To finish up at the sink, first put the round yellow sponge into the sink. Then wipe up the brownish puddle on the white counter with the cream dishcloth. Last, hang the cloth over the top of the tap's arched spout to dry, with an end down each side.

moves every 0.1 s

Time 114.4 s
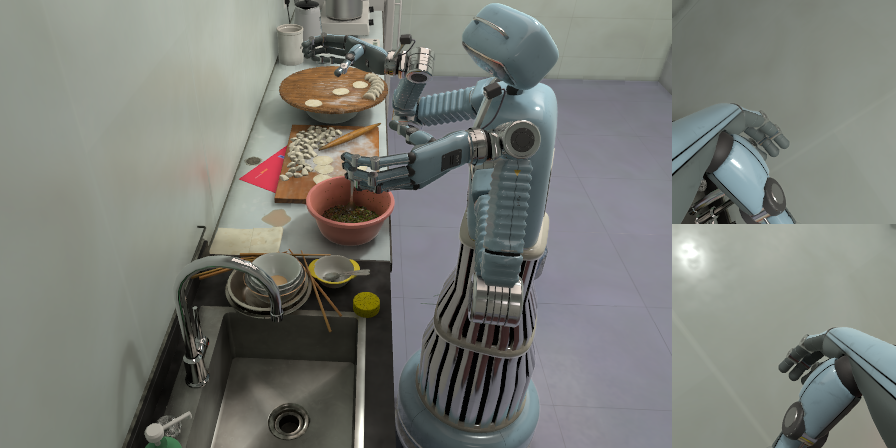C537 R491633602421519441438481576108t516523626i525655627m507655627r489656622l472656603e553692646 L515620472424501565564488576108t516477626i525345627m507345627r489344622l472344603e572684443

hold
R501496500e498507487 L501497500
R501489500e498514465 L501489500e495490501
R501481499e500511451 L502481499e486482502
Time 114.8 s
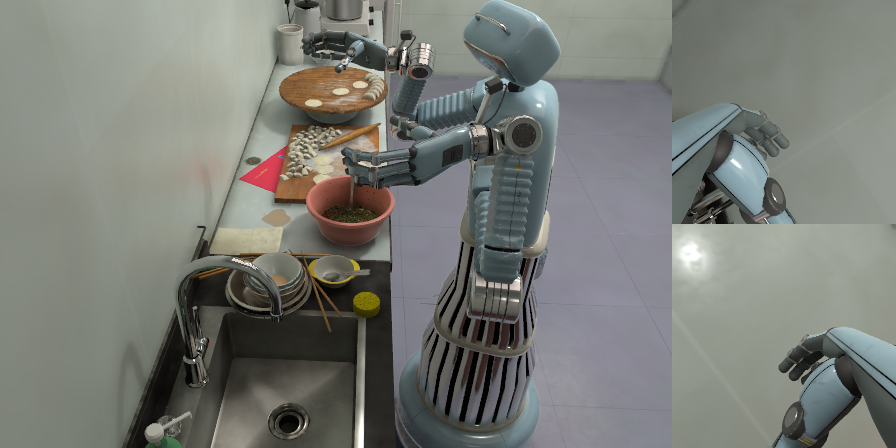C537 R491629602422519441438481576108t516523626i525655627m507655627r489656622l472656603e552694639 L515617472424501565564488576108t516477626i525345627m507345627r489344622l472344603e571682443

R501476499e502503447 L501477499e477477504
R501475500e503497448 L500475501500500500500e469474507
R499478501e506494451 L499477501e467474509
R499484501e509495454 L499482501e478480508
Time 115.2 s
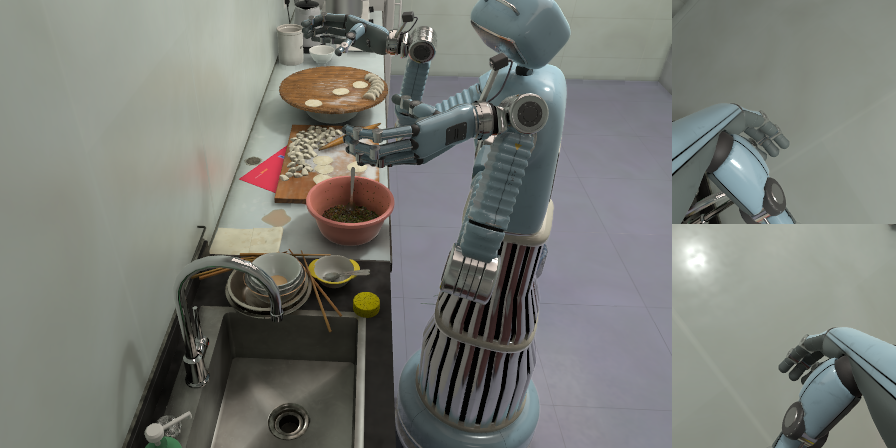C537 R491619602422519441438481576108t516523626i525655627m507655627r489656622l472656603e553693616 L515606472424501565564489576108t516477626i525345627m507345627r489344622l472344603e559671446

R499492501e509499456 L499490501e492489504
Re505502469
hold
hold
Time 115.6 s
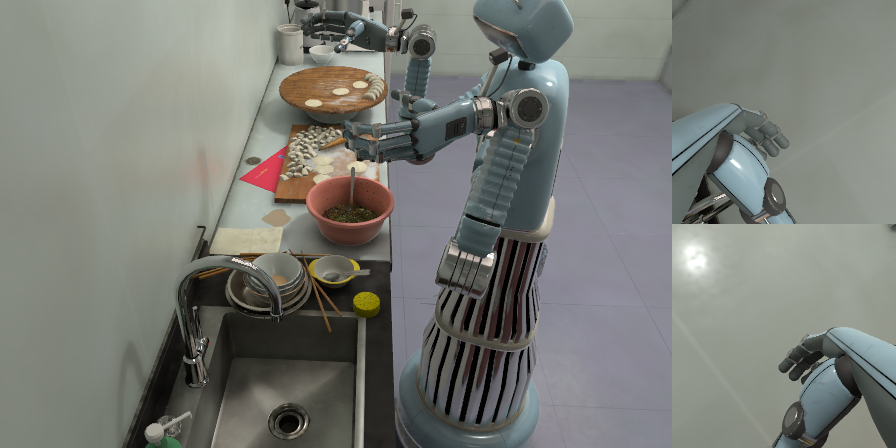C537 R490618602421519441438481576108t516523626i525655627m507655627r489656622l472656603e555693603 L515605472424501565564488576108t516477626i525345627m507345627r489344622l472344603e557668447

hold
L501500499t500499500i500501500m500501500r500501500l500501501
L499506493498500497500t500492502i500512500m500512500r500512500l500507503e510506498
L498514487495500494500t500490502l500509503e522514496
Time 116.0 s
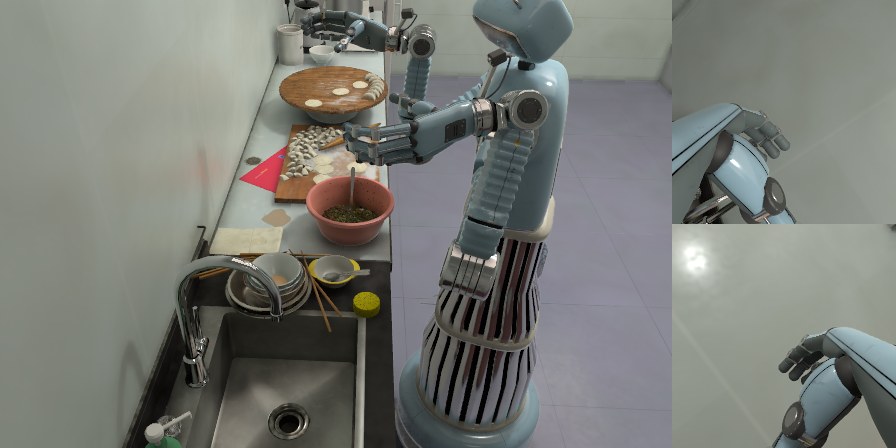C537 R490618602421519441438481576108t516523626i525655627m507655627r489656622l472656603e555693604 L514607470424505565564488576104t516473627i525352628m506352627r489352623l472350606e559669447

L497524480492500492500t500491501i500499500m500499500r500505500l500504501e535522497
L496533476490499490500t500495501i500503500m500502500r500502500l500502499e548527498
L495540476490499489500t500500501i500503500e556527501
R501500501 L494543479491499490500t500498498e556525506
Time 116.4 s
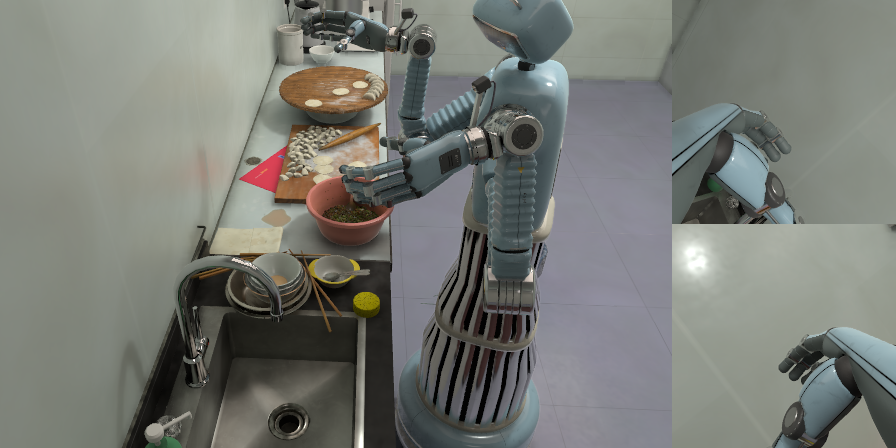C537 R490618602421519441438481576108t516523626i525655627m507655627r489656622l472656603e555693604 L512623460426525562562490578095t516467629i525356627m506356627r489356622l472354606e578680446

L494545482492499491500t500497498m500500501e543525512
L493547485492499491500t500492499i500503501m500501500
L492548487492499492500t500500501i500501500
L491548490493499492500t500500501i500502500m500502499
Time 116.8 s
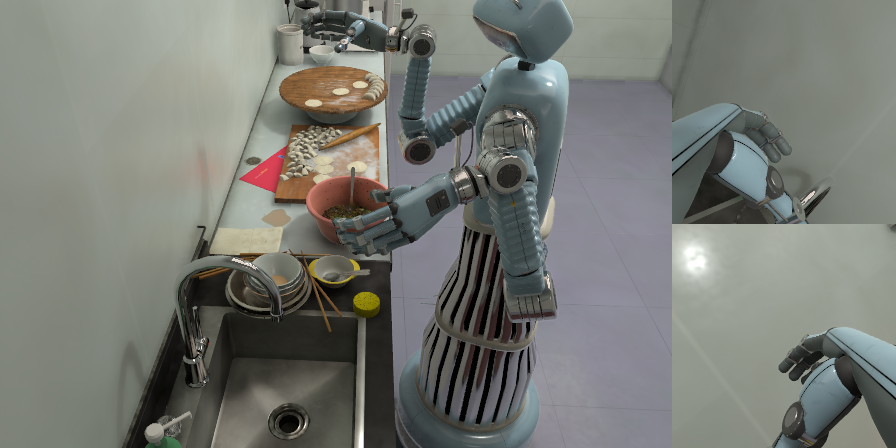C537 R490618602421519441438481576108t516523626i525655627m507655627r489656622l472656603e555693604 L509645453429542557560492580089t516463628i525358628m506357627r489356622l472354606e592692452

L491549493494499493500t500499500i500503500m500502500
L492549495494499493500t500501498i500498499m500499500
R500500500 L492549498494499493500m500499500
L492550501494499494500i500497500
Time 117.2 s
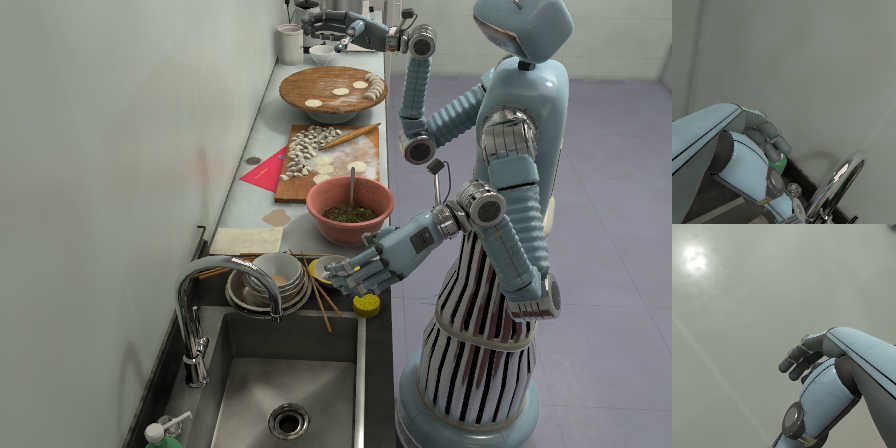C537 R491618602421519441438481576108t516523626i525655627m507655627r489656622l472656603e555693604 L505667451434554552559494581091t516465627i525357627m506357627r489356622l472354606e599703463

L492550505495499494500
L493549508495499494500
L495549511495500494500
L496549514495500494500
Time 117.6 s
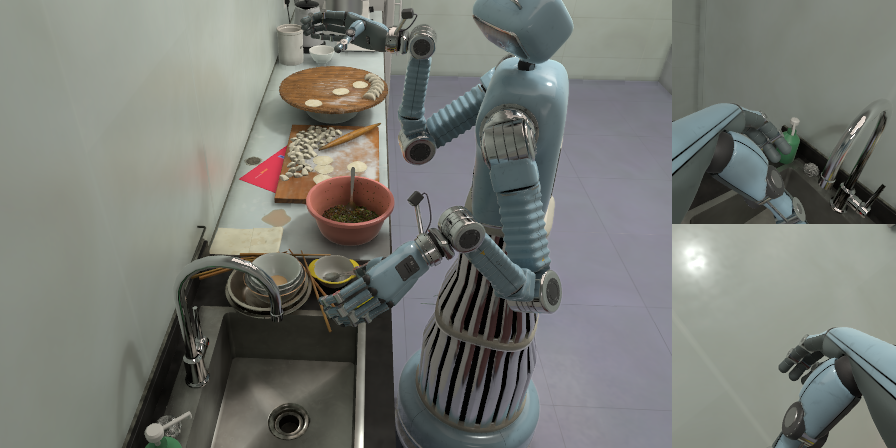C537 R491618602421519441438481576108t516523626i525655627m507655627r489656622l472656603e555693604 L503690455439563547558495581091t516464627i525357628m506357627r489356622l472354606e605712477

L497548517495499494500e516511533
L498546520495499494500e525502522
L501545523494500494500e530495512
L503544525494500494500e528493507
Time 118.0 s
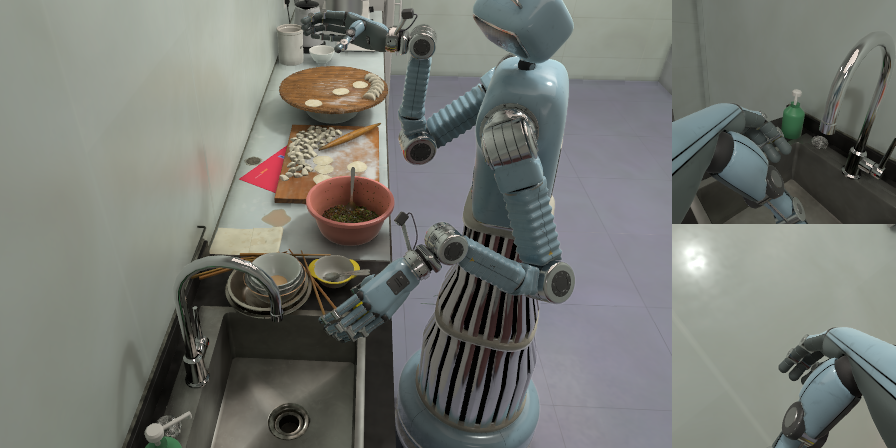C537 R491618602421519441438481576108t516523626i525655627m507655627r489656622l472656603e555693604 L502711464444573541557498582091t516464627i525357628m506357627r489356622l472354606e615714488

L505542528495499494500e524492506
L508541531495500493500e519493505
L511538533493500492500e515494504
L513536534492500491500e511494501
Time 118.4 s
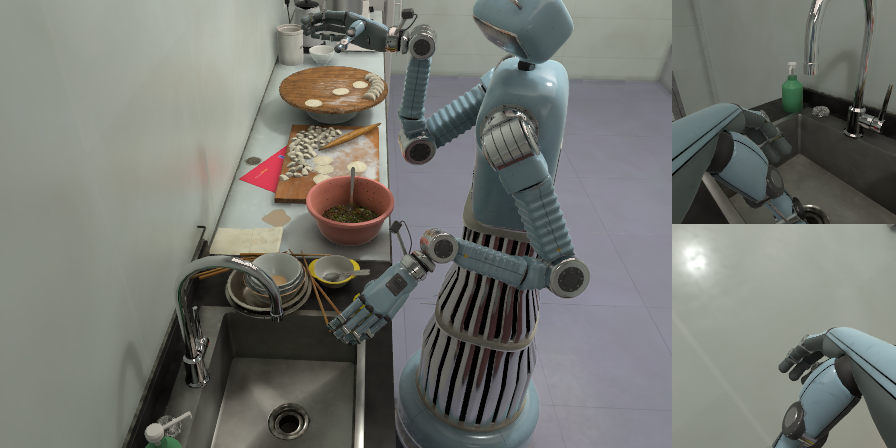C537 R491618602421519441438481576108t516523626i525655627m507655627r489656622l472656603e555693604 L507729477452582532556500583091t516464627i525357628m506357627r489356622l472354606e624711491

L517531534491500489500e508493496
L521525531491500489500e504494491
L521516525492500490500e501496490
L518510518493500491500e498498491
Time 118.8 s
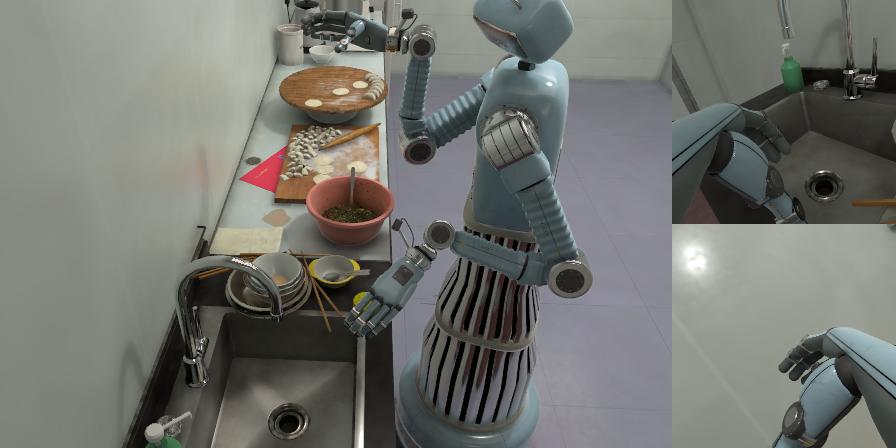C537 R491618602421519441438481576108t516523626i525655627m507655627r489656622l472656603e555693604 L516739489464591520555503583091t516464627i525357628m506357627r489356622l472354606e626709490

L513505512495500493500e496498492
L509503507497500495500e496499493
L504501503
hold
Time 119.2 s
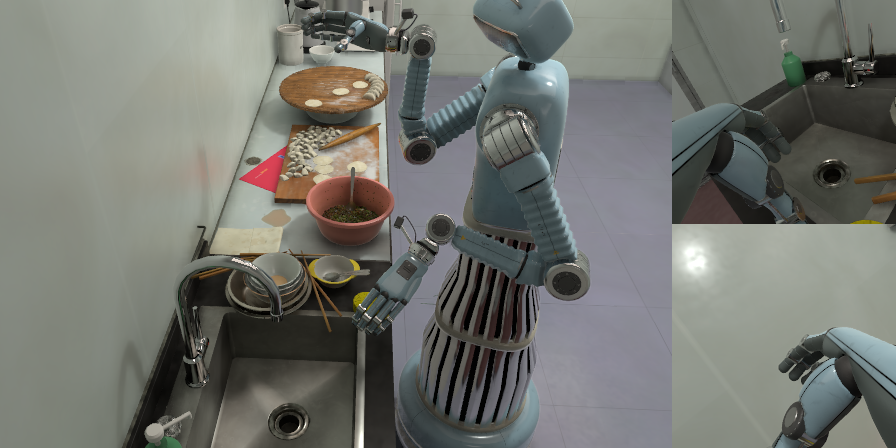C537 R491618602421519441438481576108t516523626i525655627m507655627r489656622l472656603e555693604 L520740491469594516555504583091t516464627i525357628m506357627r489356622l472354606e625708487

hold
hold
L501503509
L501507520e494505505
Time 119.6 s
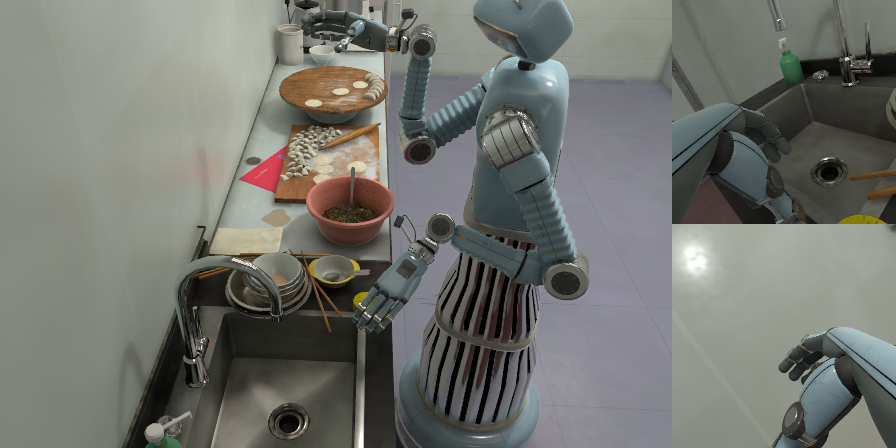C537 R491618602421519441438481576108t516523626i525655627m507655627r489656622l472656603e555693604 L520741494470594516555504583091t516464627i525357628m506357627r489356622l472354606e625709488

L502510530499500500500e489508504
L502512535e486510506
L501513532e485509506
L499514526e486507506
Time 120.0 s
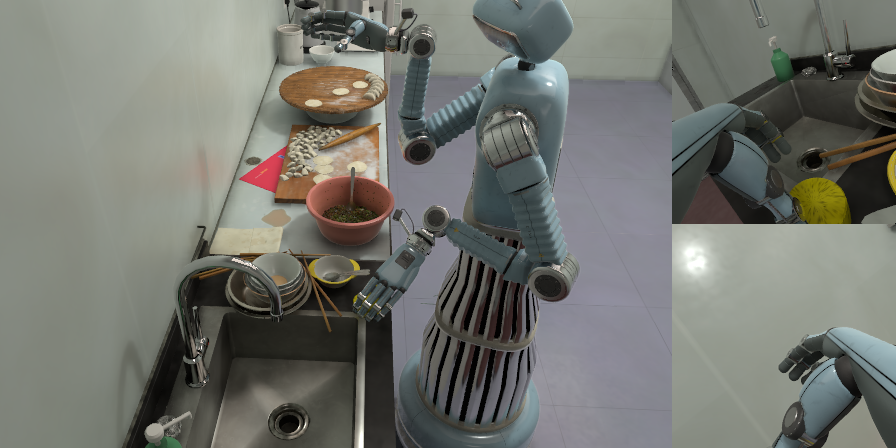C537 R491618603421519441438481576108t516523626i525655627m507655627r489656622l472656603e555693604 L520746508469594515555505583091t516464627i525357628m506357627r489356622l472354606e620713491

L497516517e487506501
L496518509e489504499
L496516504e490503497
L497512503e491502496
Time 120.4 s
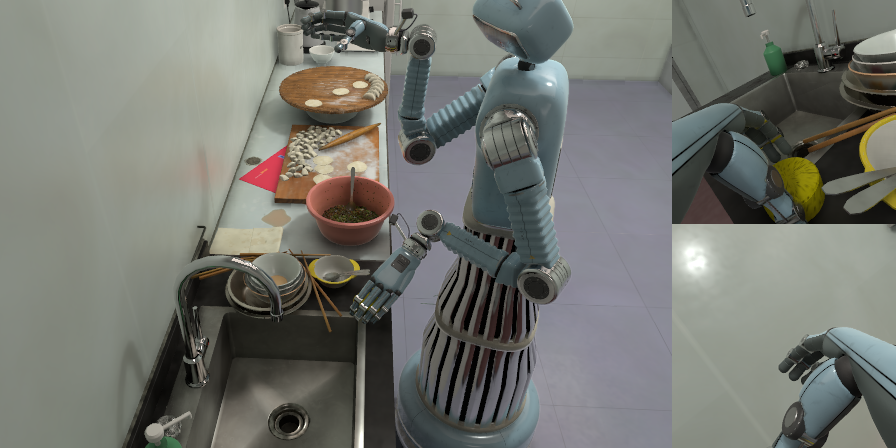C537 R491618602421519441438481576108t516523626i525655627m507655627r489656622l472656603e555693604 L519754512469594515555505583091t516464627i525357628m506357627r489356622l472354606e615715491

L498507501e494501497
Le497500499
hold
Lt500494501i500506500m500506500r500506500l500506500
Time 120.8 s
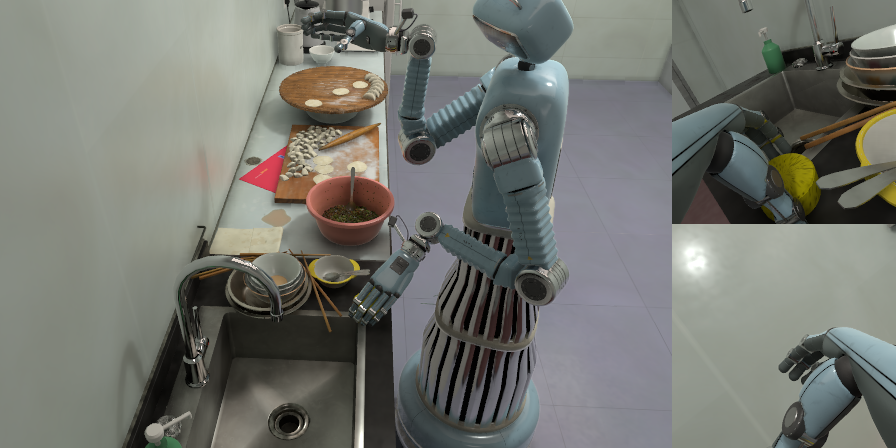C537 R491618602421519441438481576108t516523626i525655627m507655627r489656622l472656603e555693604 L518755512470594515555504583091t516464627i525357628m506357627r489356622l472354606e613715490

Lt500488501i500512500m500512500r500512500l500512500
Lt500488501i500512500m500512500r500512500l500512500
Lt500488500i500512500m500512500r500512500l500512500
Lt500488500i500512500m500512500r500512500l500512500
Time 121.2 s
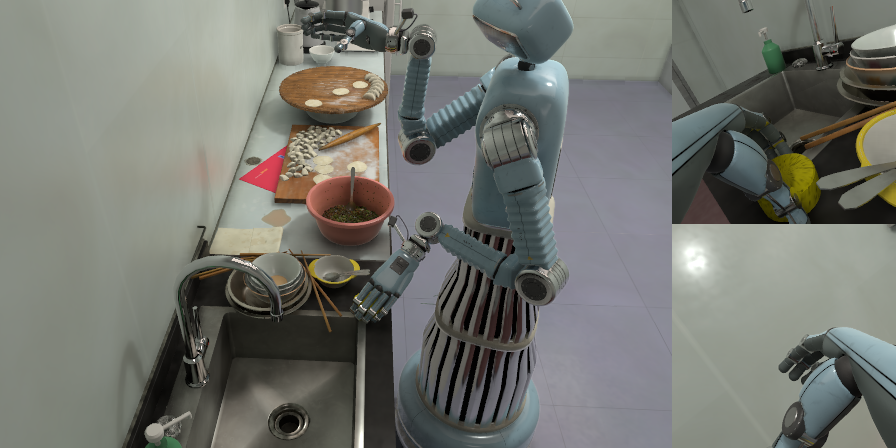C537 R491618602421519441438481576108t516523626i525655627m507655627r489656622l472656603e555693604 L518755512470594515555504583062t516450628i525372628m506372627r489372622l472371606e614715490

Lt500488499i500512500m500512500r500511500l500506500
Lt500494500i500504500m500502500r500505500l500503500
Lt500488500i499507500m500504500r500504500l500504500
Lt500484499i499511499m500507499r500504500l500505500
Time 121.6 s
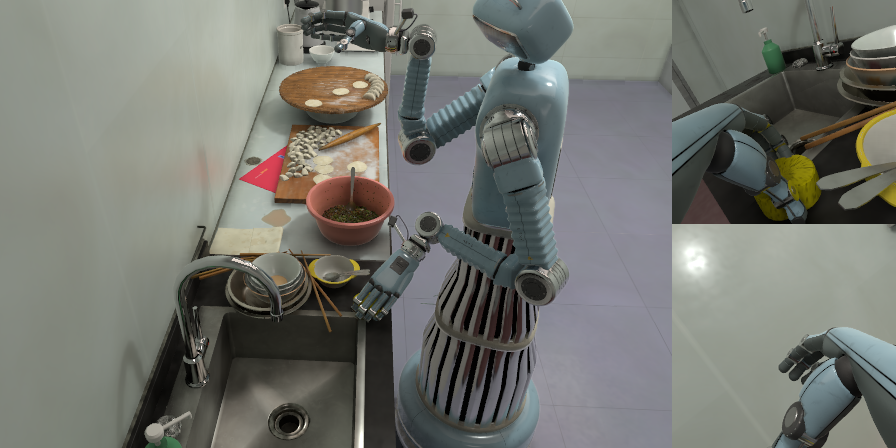C537 R491618602421519441438481576108t516523626i525655627m507655627r489656622l472656603e555693604 L518755512470594515555504583046t516440628i525379628m506377627r489380622l472378606e614715490

Lt500486499l500504500
Lt501486498i500513499m500511499r500505500l500504500
Lt501490498i500509499m500509500r500510500l500509500
Lt500494498l500509500
